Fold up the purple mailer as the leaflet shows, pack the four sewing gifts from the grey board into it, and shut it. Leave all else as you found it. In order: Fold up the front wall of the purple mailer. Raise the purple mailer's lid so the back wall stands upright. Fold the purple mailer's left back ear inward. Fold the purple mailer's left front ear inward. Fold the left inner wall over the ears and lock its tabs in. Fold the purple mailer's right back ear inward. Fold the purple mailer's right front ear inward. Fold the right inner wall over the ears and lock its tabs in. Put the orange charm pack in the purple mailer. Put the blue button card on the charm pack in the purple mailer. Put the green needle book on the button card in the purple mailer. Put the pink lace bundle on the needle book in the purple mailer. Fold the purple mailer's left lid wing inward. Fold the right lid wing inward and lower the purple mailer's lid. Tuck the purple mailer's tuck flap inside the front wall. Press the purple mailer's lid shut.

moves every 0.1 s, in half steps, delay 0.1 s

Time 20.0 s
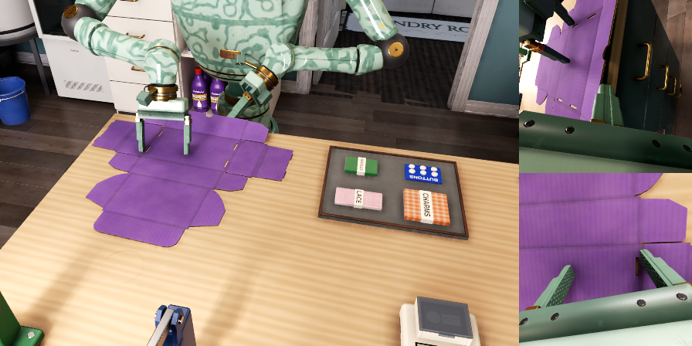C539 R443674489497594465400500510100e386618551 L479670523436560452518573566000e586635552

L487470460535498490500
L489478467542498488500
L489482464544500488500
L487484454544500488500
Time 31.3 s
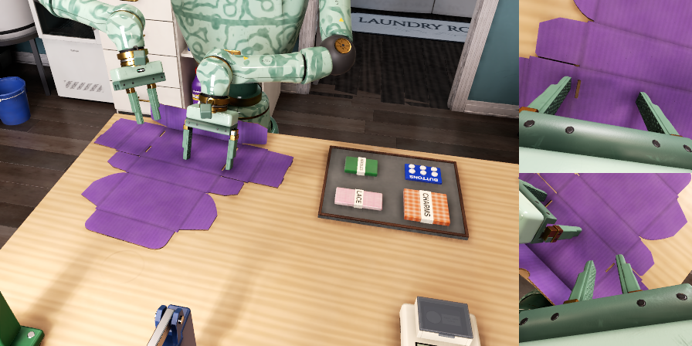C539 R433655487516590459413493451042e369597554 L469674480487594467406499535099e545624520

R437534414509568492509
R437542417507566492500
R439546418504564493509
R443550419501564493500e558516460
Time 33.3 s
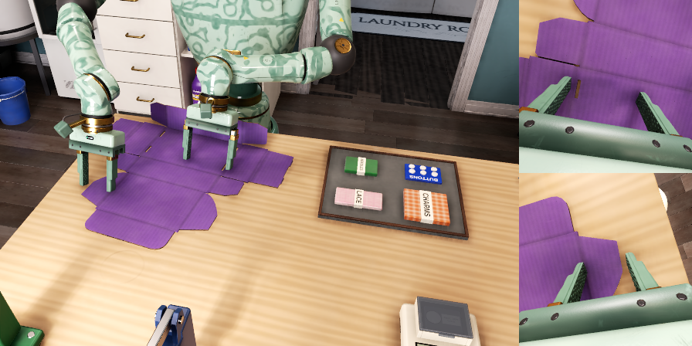C539 R411674456492593463406505534060e390604541 L469674480487593467406499535099e545624520

R512502489
R515502489
R509496492498500499500
R508488494498500496500
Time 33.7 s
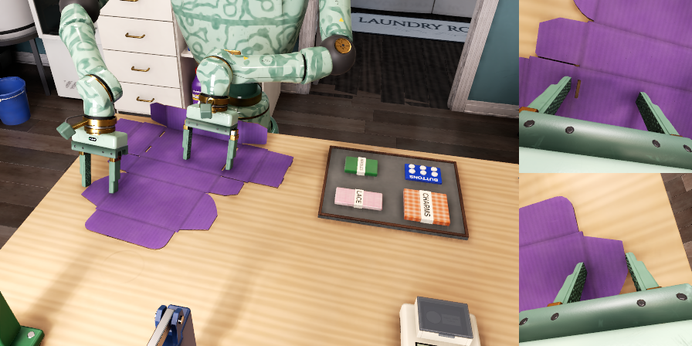C539 R413673455492593463406505534061e391604540 L469674480487593467406499535099e545624520

R510478495496500489500
R512472495493500483500
R518466492491500477500
R525460490491498471500
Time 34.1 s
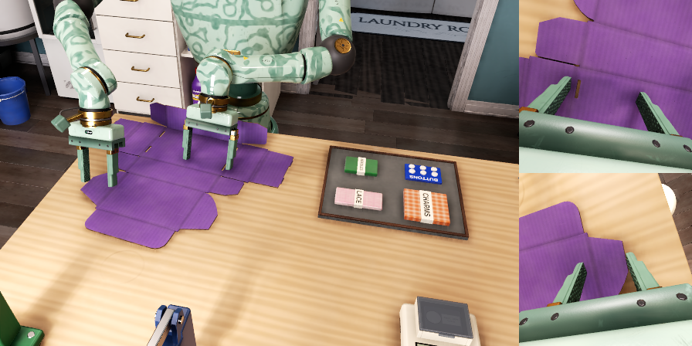C539 R413668454501591459408516534061e386603542 L469674480487594467406499534099e545624520

R530462489489498467500
R533468489489500467500
R526484491493500478500
R515498495
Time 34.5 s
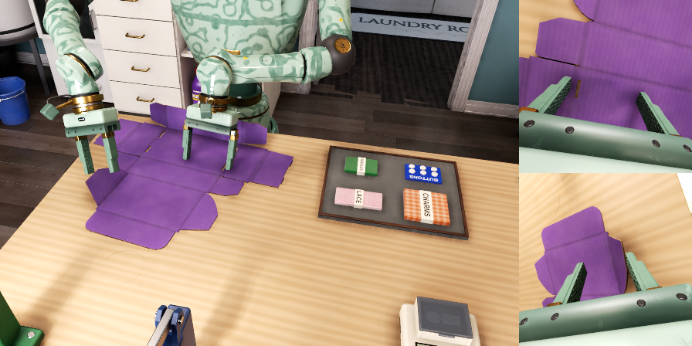C539 R418660453518586453412536532061e382602545 L469674480487593467406499534099e545624520

hold
R507508498
R504508498500498494508
R495502503496498483500
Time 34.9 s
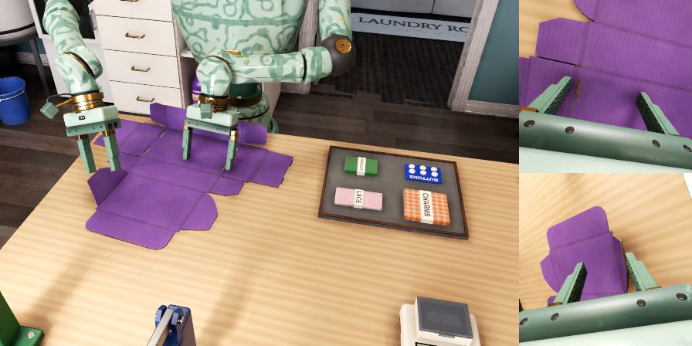C539 R418660453519586453413537532066e381603546 L469674480487593467406499534099e545624520

R479498509492500472510
R472498511489500470500
R471504509489500470507
R479510506489500470500
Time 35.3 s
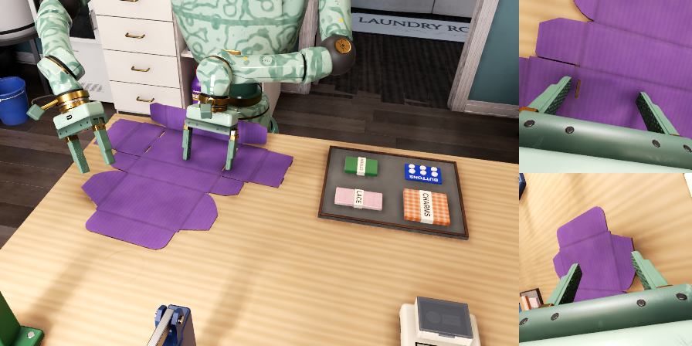C539 R413659455537576447423557528083e374607554 L469674480487593467406499534099e545624520

R485514503489500470505
R489518501489500470500
R497520497489500472500
R519512490493500481500
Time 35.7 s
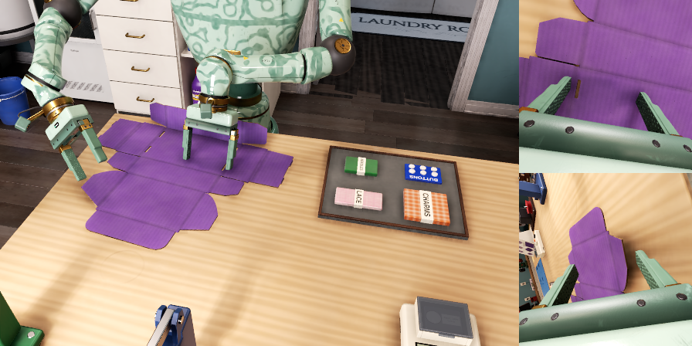C539 R410663456552562441438575523088e374615559 L469674480487593467406499534099e545624520

R537504484495500490500
R544502483498500496500
R543496484498498496503e516496482
R530470496494492495500
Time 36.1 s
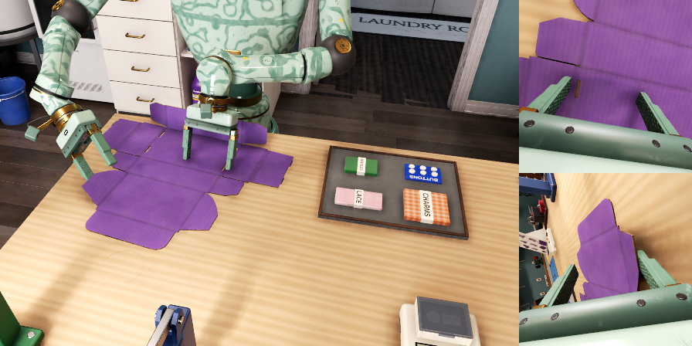C539 R419663453556557440442579521091e378617556 L469674480487593467406499534099e545624520

R514444515488484492500
R511434528487478491500
R511436533488476492500
R513440540488474492500
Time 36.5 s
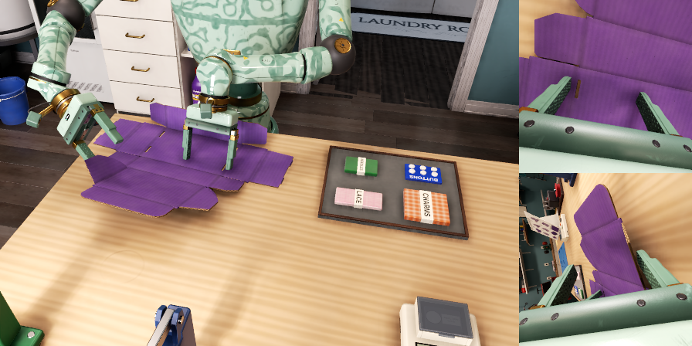C539 R422649459567548444444583505091e373615560 L469674480487594467406499534099e545624520

R515446547489472491500
R517452554489472491500
R518460553488476492500
R512478532491486495500
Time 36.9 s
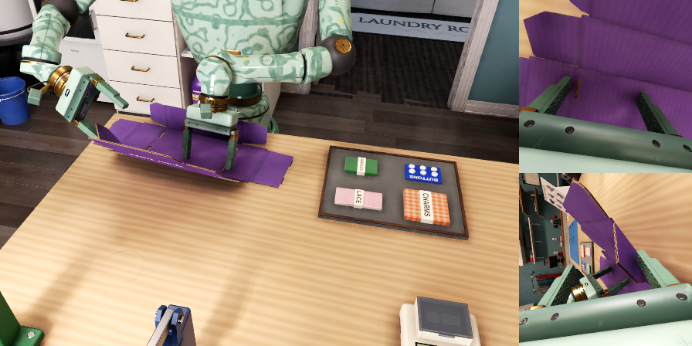C539 R425638470580540454450585486091e368615567 L469674480487594467406499534099e545624520

R503494508
R501500498501498498500
hold
hold
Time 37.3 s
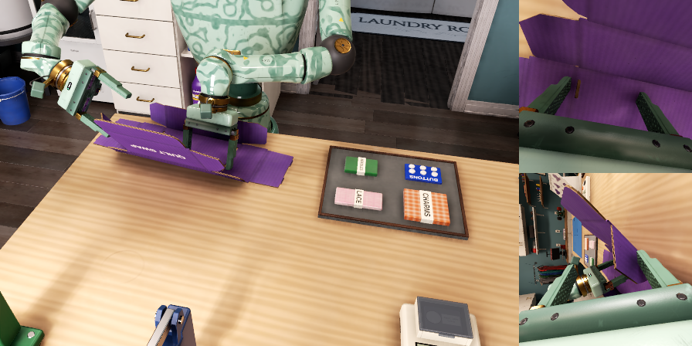C539 R425637472581538456451586484091e368616567 L469674480487594467406499534099e545624520

R488528471504514498496
R478556446505526497493
R477570444507530498500
R479574450508532499496
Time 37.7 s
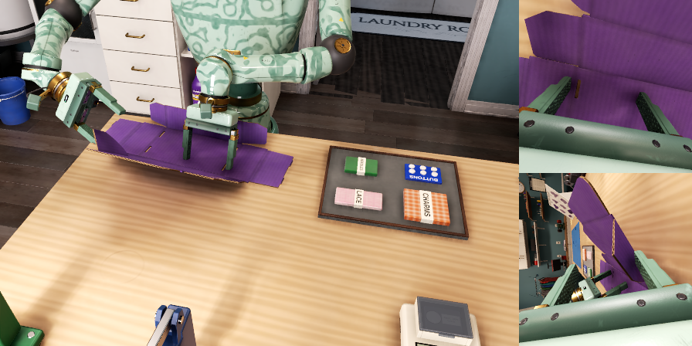C539 R422646463574539445450587495084e372619565 L469674480487594467406499534099e545624520

R481578460507532501500
R492576467504530501496
R525552471504520501500e522512487
R552520476500506503495
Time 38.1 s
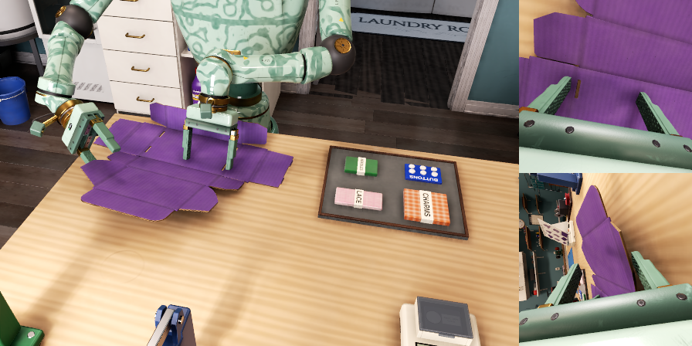C539 R422661456562542434450586508076e378624563 L469674480487593467406499534099e545624520

R539494491489492504500
R516480509480482504495
R507474517478478507500
R504472517477478509497
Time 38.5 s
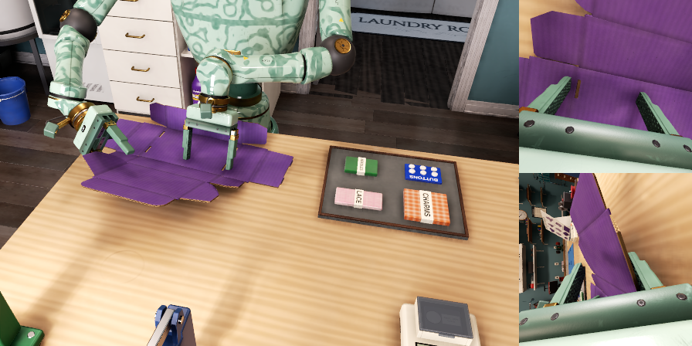C539 R428657457568536436447584492067e379626563 L469674480487593467406499534099e545624520

R504476520474480509500
R506478521472484511496
R506480521471486512500
R506480521471484512496
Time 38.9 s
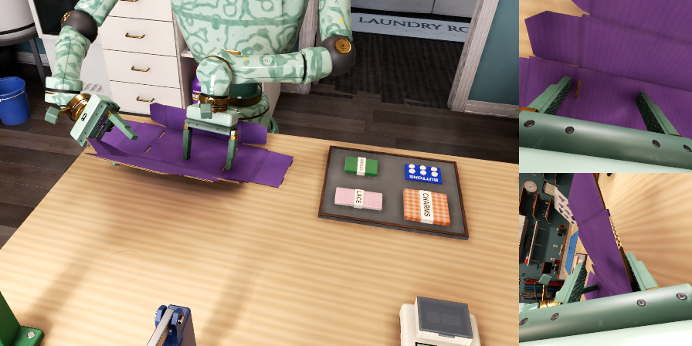C539 R429651462573529438443575467060e378628568 L469674480487593467406499534099e545624520

R507480522475480510500
R507482522478476510496
R506484521481474510500
R507488522482474511500
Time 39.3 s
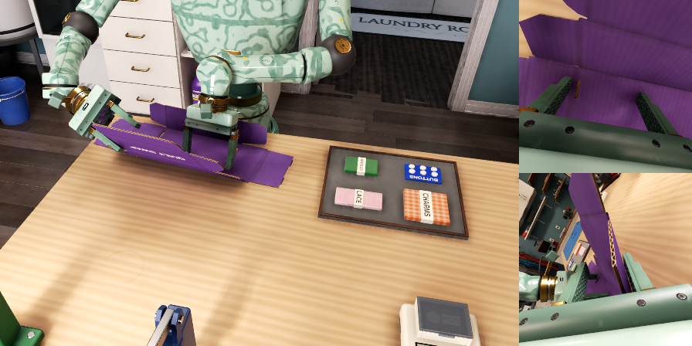C539 R430647468581525447444562445053e378629569 L469674480487594467406499534099e545624520

R506488524481474513500
R506490524481476516495
R506492524483476517500
R508492525483476517500
